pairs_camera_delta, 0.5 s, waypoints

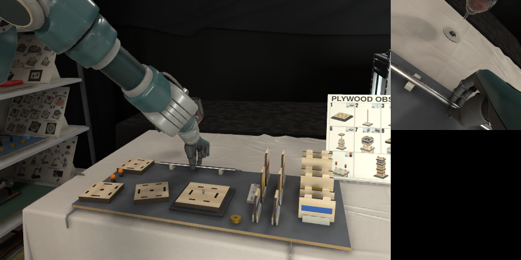R -4 131 1174, 5 96 29, 33 -29 90, 7, tips 16 37 125, 21 59 125, 4 59 124, -10 40 66, -21 39 59. Base. Camera 498, -5 -96 -29

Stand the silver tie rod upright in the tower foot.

position x=+0 y=-15 z=-4 rotation rx=-0.1 ry=+0.2 rz=-0.5 grip=-7 thumb thumb_x=-1 thumb_y=+28 thumb_z=-12 index index_x=-1 index_y=-10 index_z=-3 middle middle_x=+0 middle_y=-9 middle_z=-3 ring ring_x=+0 ring_y=+0 ring_z=+0 little little_x=+1 little_y=+1 little_z=+0 | base forward=+0 left=+0 turn_left=+0.0
